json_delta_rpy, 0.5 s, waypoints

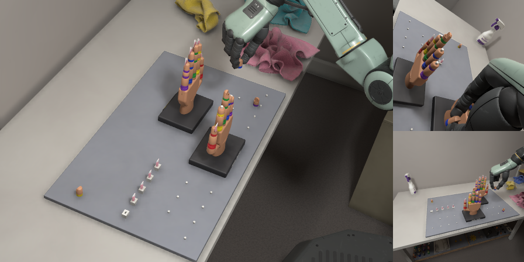R 504 -164 196, 8 -9 -99, 70 72 -1, 1, tips 20 41 148, 23 69 151, 8 54 76, -14 51 67. Base. Camera 524 1120 1154, 3 -73 -69, -98 -14 10

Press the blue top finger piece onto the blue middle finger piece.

{"arm": {"position": {"x": 7.5, "y": 95.6, "z": 46.2}, "rotation": {"roll": 0.6, "pitch": -0.4, "yaw": -34.0}, "grip": 0.00, "thumb": {"thumb_x": 2.8, "thumb_y": 14.3, "thumb_z": -4.2}, "index": {"index_x": 1.8, "index_y": -15.1, "index_z": -5.3}, "middle": {"middle_x": 0.0, "middle_y": -0.8, "middle_z": 0.6}, "ring": {"ring_x": 0.0, "ring_y": 0.0, "ring_z": -0.1}}, "base": {"forward": -0.2, "left": 0.0, "turn_left": 0.0}}
